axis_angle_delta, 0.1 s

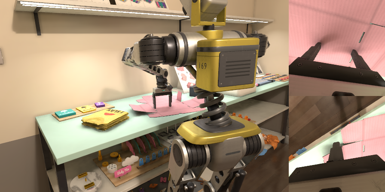R 394 -237 41, 1 0 -100, -1 100 0, 0. L 496 17 15, 0 0 -100, 0 100 0, 94. Base. Camera -636 446 387, 94 -26 -24, -27 -96 -4

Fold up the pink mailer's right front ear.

right position: 0.1 0.1 -2.1; rotation: -0.04 1.00 -0.02 0.1
left position: 0.0 0.1 -1.0; rotation: 0.49 0.40 -0.77 0.2; gripper: 9.4
base: 0.0 0.0 0.0
